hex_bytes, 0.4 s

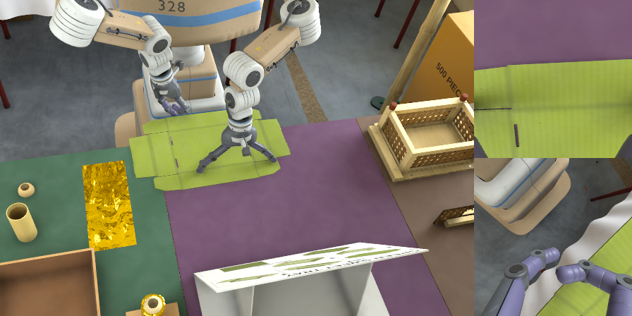R -61 1135 992, 20 98 5, 84 -14 -53, 0, tips 0 0 146, 0 11 108. L 124 1128 802, 6 98 -21, -97 1 -25, 126, tips 0 102 126, 0 -103 128. Base. Camera 1123, 9 80 59, 99 -11 0

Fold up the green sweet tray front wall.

7FD802807800800800FFF8008008008008008007ED7FF8068047D7808000800800800800800800800800800
